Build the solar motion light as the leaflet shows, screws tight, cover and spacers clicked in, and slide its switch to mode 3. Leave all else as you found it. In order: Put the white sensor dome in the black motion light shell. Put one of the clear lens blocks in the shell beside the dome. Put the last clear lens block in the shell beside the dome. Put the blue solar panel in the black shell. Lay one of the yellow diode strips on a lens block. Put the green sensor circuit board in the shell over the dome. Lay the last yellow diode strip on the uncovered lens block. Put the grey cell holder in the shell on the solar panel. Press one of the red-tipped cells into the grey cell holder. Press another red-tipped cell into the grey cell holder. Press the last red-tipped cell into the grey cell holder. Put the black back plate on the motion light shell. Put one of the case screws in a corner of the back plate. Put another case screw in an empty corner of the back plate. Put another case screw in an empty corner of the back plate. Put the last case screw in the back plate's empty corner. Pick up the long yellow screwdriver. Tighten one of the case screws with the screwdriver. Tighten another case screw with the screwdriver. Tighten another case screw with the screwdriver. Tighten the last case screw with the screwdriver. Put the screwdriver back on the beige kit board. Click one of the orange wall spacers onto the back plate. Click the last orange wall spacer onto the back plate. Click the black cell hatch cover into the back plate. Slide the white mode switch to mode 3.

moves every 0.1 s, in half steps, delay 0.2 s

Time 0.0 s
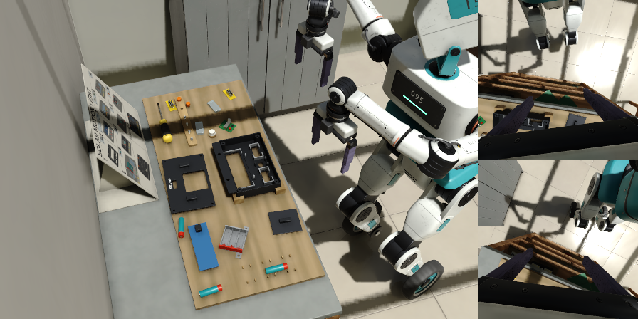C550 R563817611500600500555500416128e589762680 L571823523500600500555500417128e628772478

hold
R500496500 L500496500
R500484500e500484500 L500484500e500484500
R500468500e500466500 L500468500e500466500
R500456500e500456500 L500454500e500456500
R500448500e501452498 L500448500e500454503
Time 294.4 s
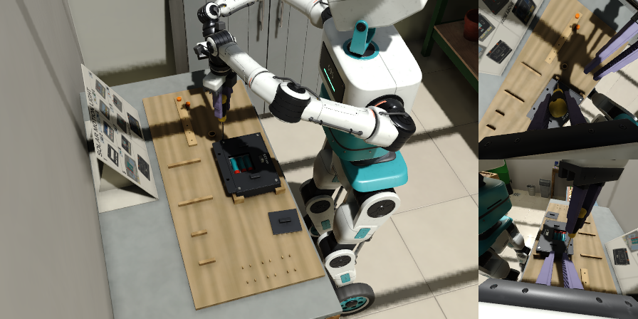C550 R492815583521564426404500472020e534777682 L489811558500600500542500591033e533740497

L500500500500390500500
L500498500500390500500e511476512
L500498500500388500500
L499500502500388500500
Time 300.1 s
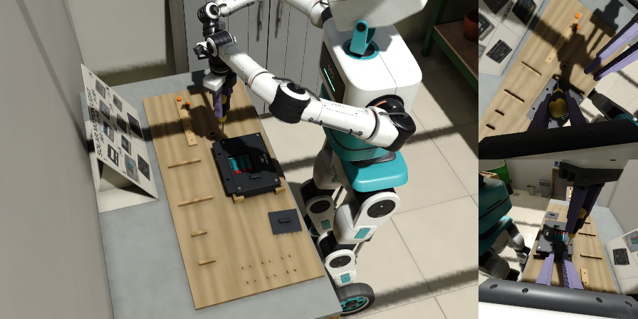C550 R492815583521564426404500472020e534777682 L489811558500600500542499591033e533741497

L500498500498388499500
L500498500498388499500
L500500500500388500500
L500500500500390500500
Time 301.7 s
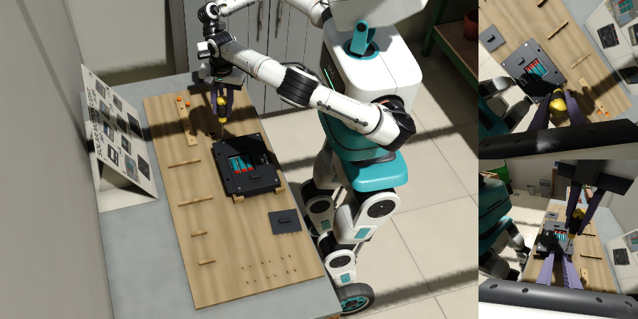C550 R492815583521564426404500472020e534777682 L489812558500600500405500530033e537732501

L498508499501570498500e494510492
L498508499501570498500e492516491
L500508500500570500500
L500508500500570500500
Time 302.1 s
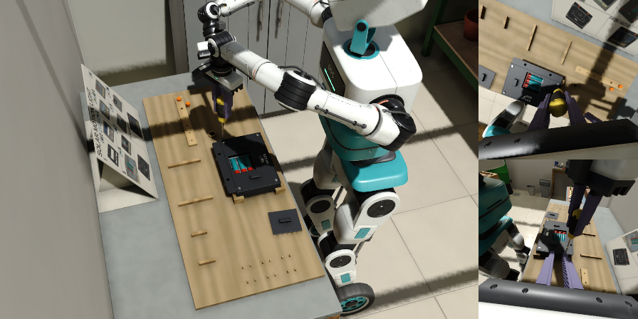C550 R492815583521564426404500472020e534777682 L489812558500600500432500573033e535735500

L500508500500570500500
L500508500500570500500
L500508500500572500500
L500508500501572498500
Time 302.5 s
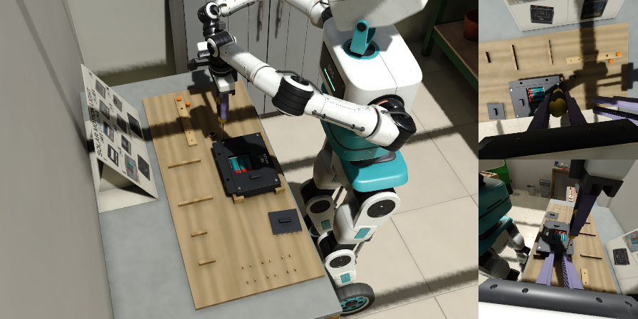C550 R492815583521564426404500472020e534777682 L489812558500600500477500597033e534738499

L498508499501572498500
L500508500501572498500
L500508500500574500500
L500508500500572500500
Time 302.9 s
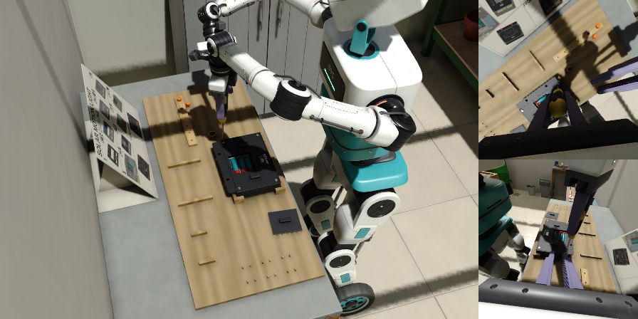C550 R492815583521564426404500472020e534777682 L489812558500600500528500596033e533740498

L500508500500554500500
L500508500500538500500
L500508500500532500500
L500508500501530498500
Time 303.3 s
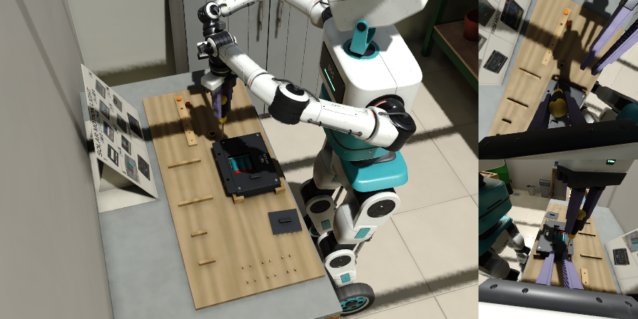C550 R492815583521564426404500472020e534777682 L489812558500600499567500574033e532743497

L500508500501528498500
L500508500500528500500
L500508500500530500500
L500508500500530500500
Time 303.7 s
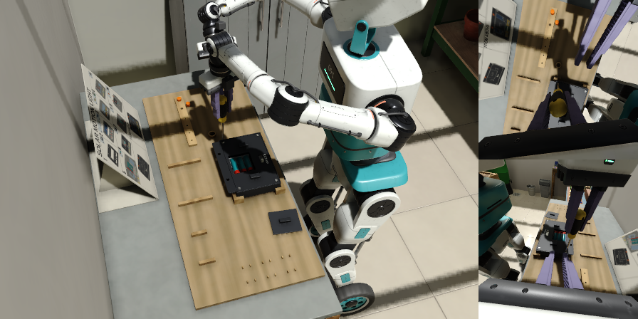C550 R492815583521564426404500472020e534777682 L489812558500600500579500561033e532744497

L500508500500530500500
L500508500500530500500
L500508500500530500500
L500500500500494500500
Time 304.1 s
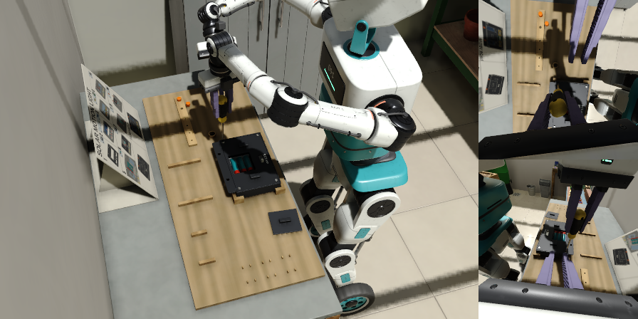C550 R492815583521564426404500472020e534777682 L489812558500600500589500546033e531744497

hold
hold
L500500500
hold
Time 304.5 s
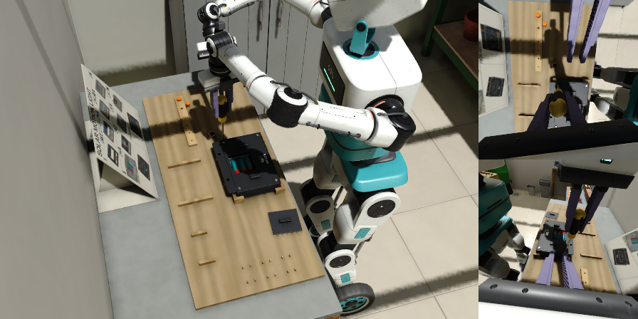C550 R492815583521564426404500472020e534777682 L489812558500600500589500545033e531745496

L500498500
L500494500
L500488500500498500500
L500478500500496500500
L500472500502498501500
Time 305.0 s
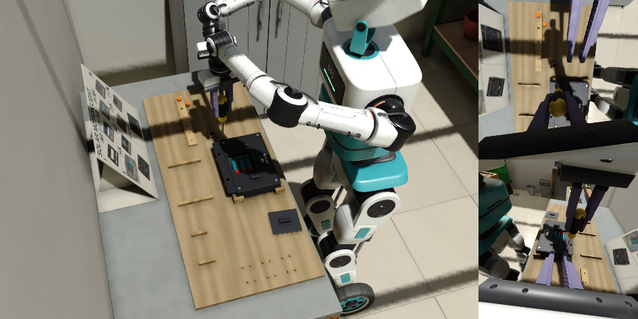C550 R492815583521564426404500472020e534777682 L489811558500600500589500545033e531744496

L503478497505500504500
R501500498 L509488489513502506500
R502500491 L518498481527508512500
R507498479 L527506473539514516500
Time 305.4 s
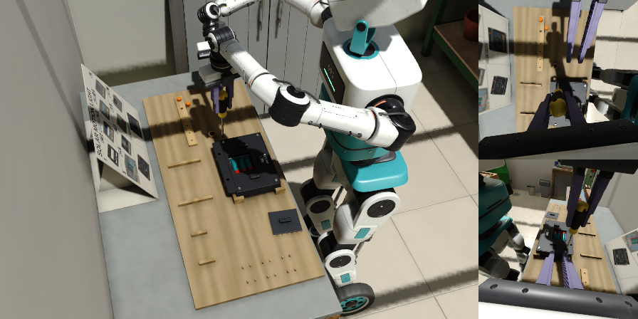C550 R492815583521564426404500472020e534777682 L489807558498600503589500546033e532742495

R511496465 L535508467547516518500
R513494456 L538506466552518519500
R516492449500502500500 L539504468549518517500
R517492444 L536502472542514512500
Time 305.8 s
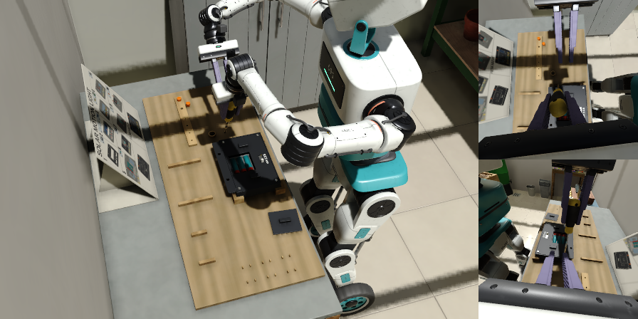C550 R493815578521564427404500472020e533777681 L495808552486593534593500537033e539747467

R517494444 L525502479531510507500
R515494447 L516502487517506504500
R513494456 L507500495509504502500
R510496469499502502500
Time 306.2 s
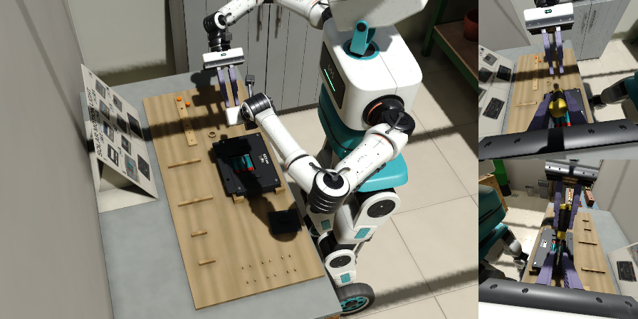C550 R497813565521565426404500473020e528778677 L502808546483578560596500528033e554761444

R507498482
R502498491
hold
hold
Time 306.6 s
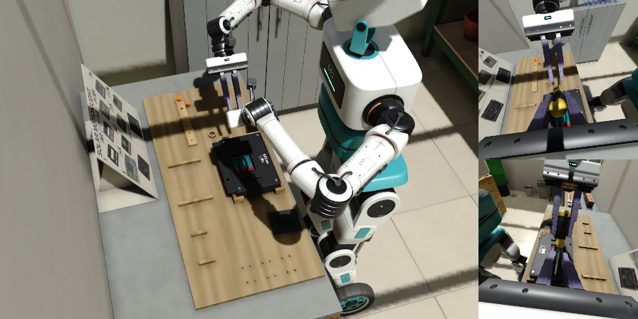C550 R499812559520564426403499474020e524778673 L503808546483577562596500527033e556763442

hold
R501502498
R502506494
R503512487
R505518481
R506522477500498497500
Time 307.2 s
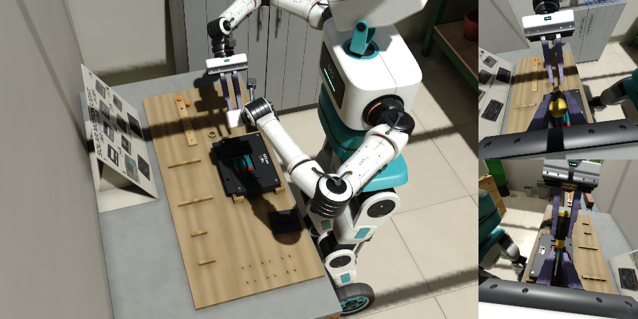C550 R499813559520564426403499474020e524778673 L503808546483577562596500527033e556763442

R506520477e489502488
R504514483
R502506491
R501504498
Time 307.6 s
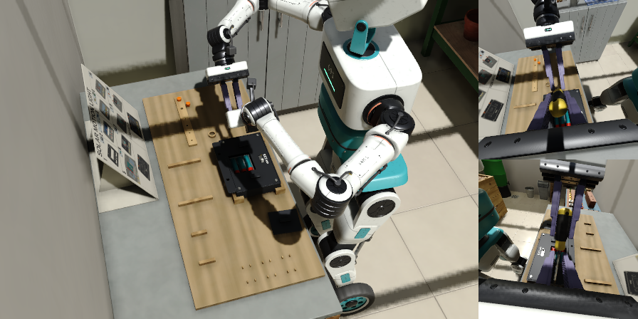C550 R501817554521564426404501473020e521780670 L503808546483577562596500527033e556763442

hold
R500500500
R500500500500500500480
hold
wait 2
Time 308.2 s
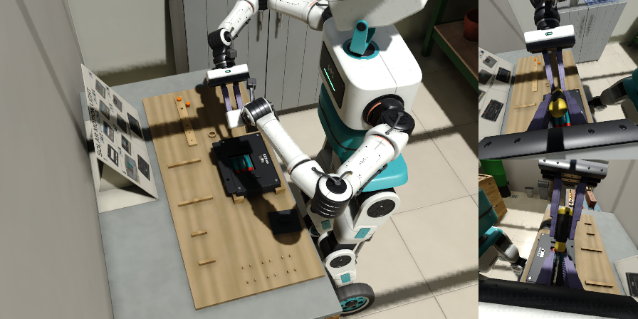C550 R501818553521564426404501473020e521780669 L503808546483577562596500527033e556763442

hold
hold
hold
hold
L500500500500500500515
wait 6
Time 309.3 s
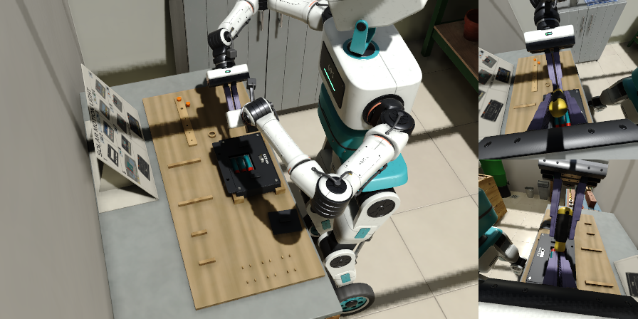C550 R501818553521564426404501473005e521780669 L503808546483577562596499526033e556763442

hold
L501496496
L503488490
L508468475
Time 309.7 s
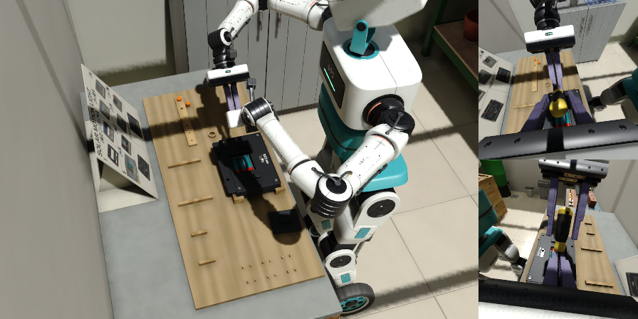C550 R501818553521564426404501473005e521780669 L503808546483577562596499527048e556763442

L513444456e533478478
L515434447e540472476
L513442453e534482481
R496500502502502501500 L508460468
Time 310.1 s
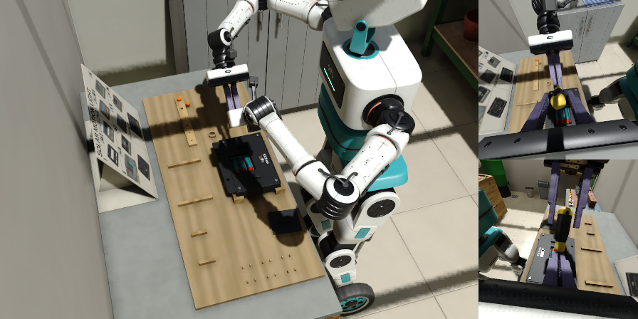C550 R501818553521564426404501473005e521780669 L504801540483577562596500527048e560761439

R489502507503502503500 L504482485
R472510518509500505500 L500496497
R446518534518500507500
R423526546525502508500
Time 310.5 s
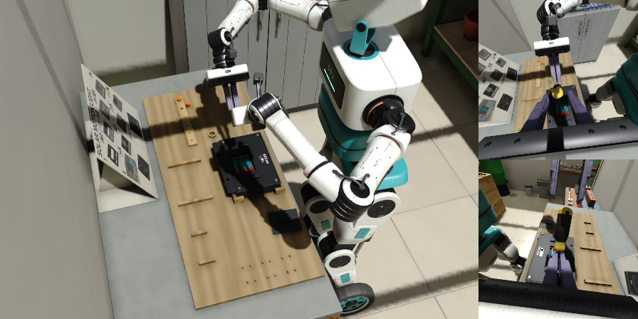C550 R500818553520565427403500474005e521780669 L507792533483577562596500527048e566758436

R411530554530502511500 L500502500
R406530557531502513500 L506514499502498501500
R404530561531502513500 L514532496503494503500
R404530561534502512500e475476461 L524556493504492501500
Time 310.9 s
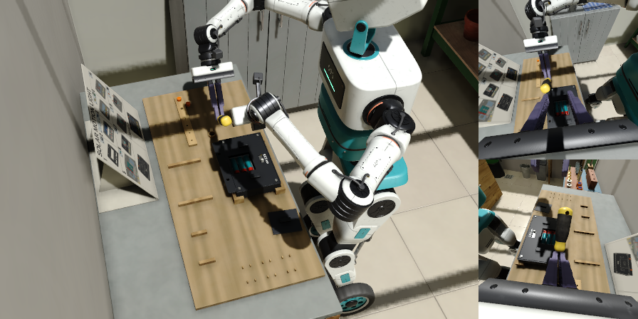C550 R484824563515578439403499474005e517777665 L506792533483577562596500527048e565758436

R405530562534502512500 L532578493507488501500
R404530561533502514500 L538590492510486503460
R404530561533502514500 L542594490510486503460
R405528559533502514500 L542594490507486504460
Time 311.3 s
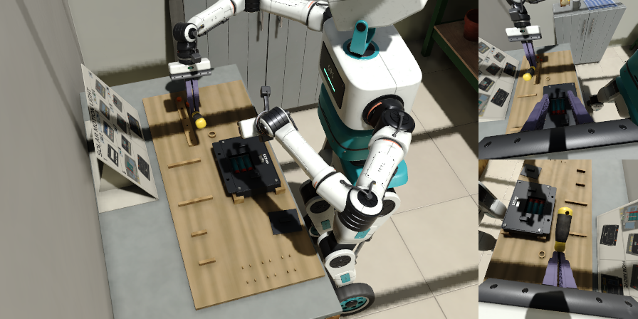C550 R463830576507591460403497474005e511772656 L511804532478574563594500533048e573764431

R408530559530502514500 L538592492507486504500
R422534550525500513500 L532586493507490504478
R445542535518500510500 L522578495504494501500
R468552520511500506500 L513568497502496501500e508516499
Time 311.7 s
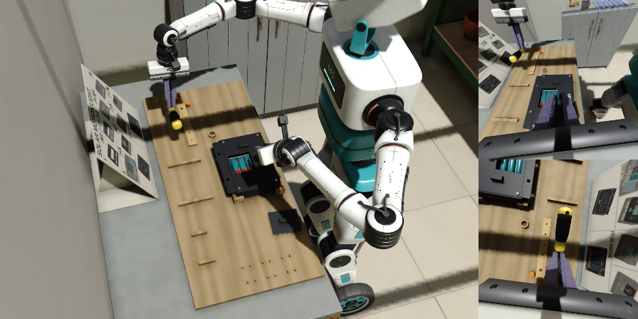C550 R442837589498598483404494474005e506771643 L520825530469569565590500543007e587773426

R485556509505500504500 L504556498
R496552502 L501540498
R498540499 L500526500
R501526498500500500500 L500518500
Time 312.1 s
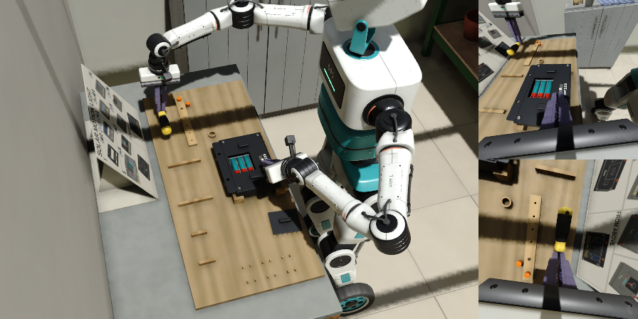C550 R434848595494599492404492474005e504774636 L523840529466567566589500546004e590778426

R501510498 L500516500
R501502498 L500510500
L501512498
L501514496
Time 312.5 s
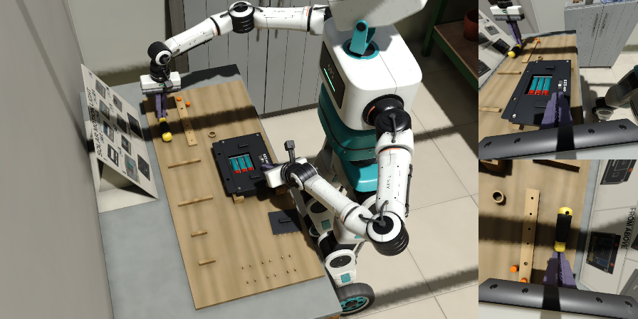C550 R434854595493599492404491474005e504777635 L523844530465566566589500546004e589780426

hold
hold
hold
hold
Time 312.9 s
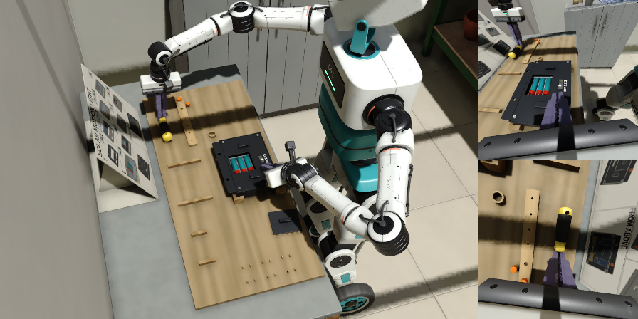C550 R434854594493599492404491474005e504777635 L523844530465566567589501546004e590780426

R500502500501500498500
R500504500
R500506500
R499506502
R500506500
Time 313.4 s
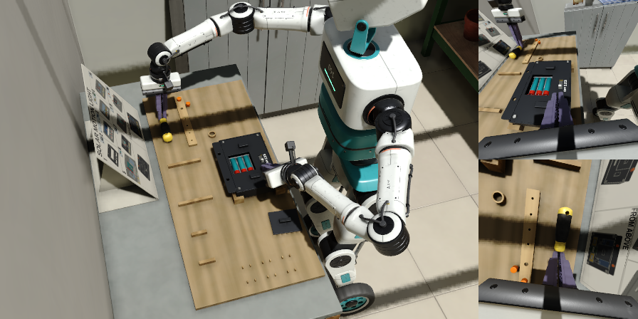C550 R434854594494600493404492474005e504778634 L523844530465565567589501546004e590780426

R500504500
hold
hold
R498500499
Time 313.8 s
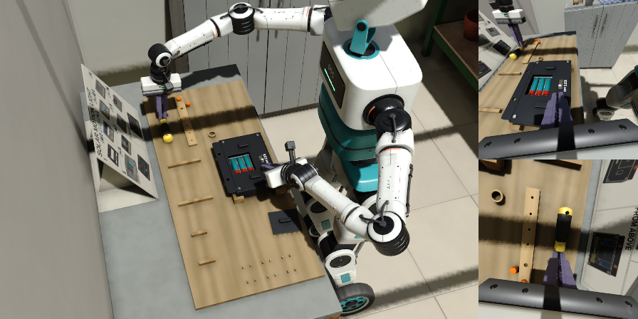C550 R434856595494600493404492474005e504778634 L523844530465565567589501546004e590780426

hold
R498500499500500500510
R500500500500500500508
hold
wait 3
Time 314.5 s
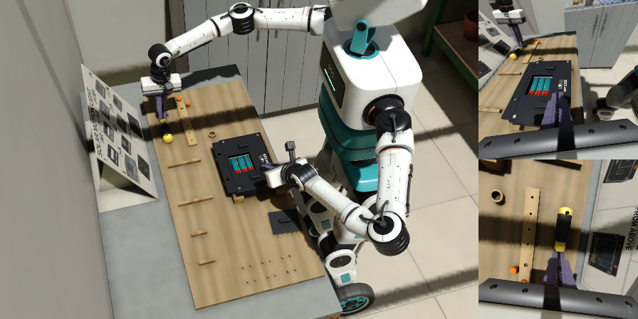C550 R434856595494600493404492474005e504778634 L523844530465566567589501546004e590780426

R499496502
R502484504
R512464517501500498500
R524442540505500497500
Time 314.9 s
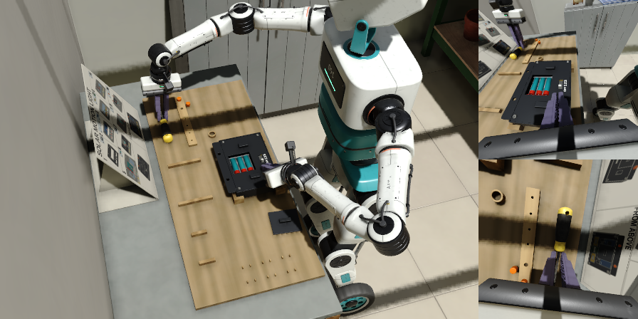C550 R434855595494600493404492474013e504778634 L523844530465566567589501546004e590780426

R536446563507500495500
R548474581506500492500
R548506581506500492500
R536526563505500494500
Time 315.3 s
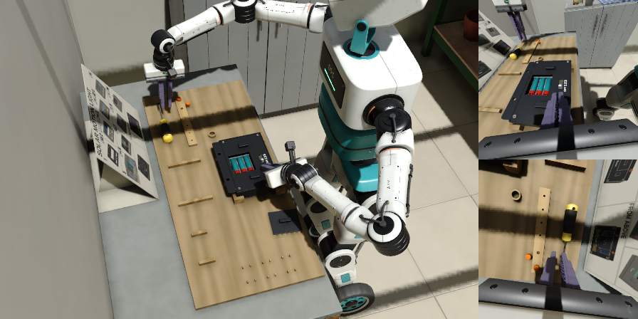C550 R439845603495600496404494474013e507772645 L523844530465565567589501546004e590780426

R524530540504500495518
R512522517503500497500
R503512503
hold
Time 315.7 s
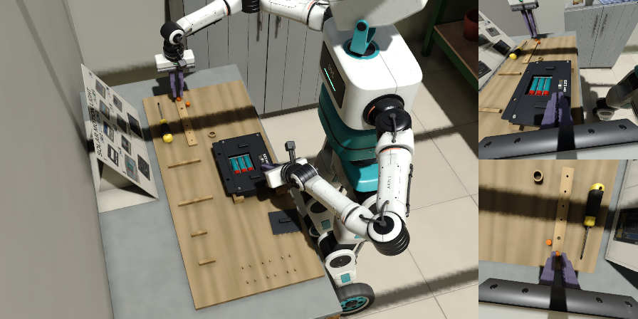C550 R448848618499600499404499474013e512773657 L523844530465566567589501546004e590780426

R497502500
hold
hold
hold
